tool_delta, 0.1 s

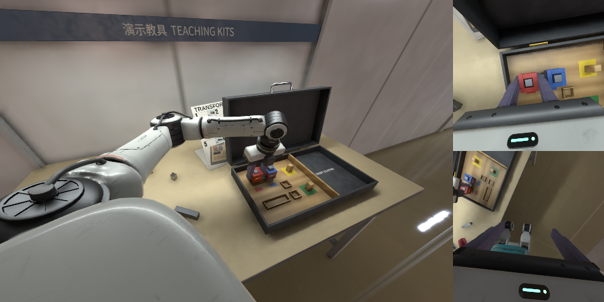R 341 59 63, 0 100 0, 66 0 -75, 128. L 115 435 444, -8 97 24, 94 -2 35, 44. Base. Head 49 36. Camera 1294, 0 58 81, 100 0 0

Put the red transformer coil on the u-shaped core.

R500500500 L498500504500500500494
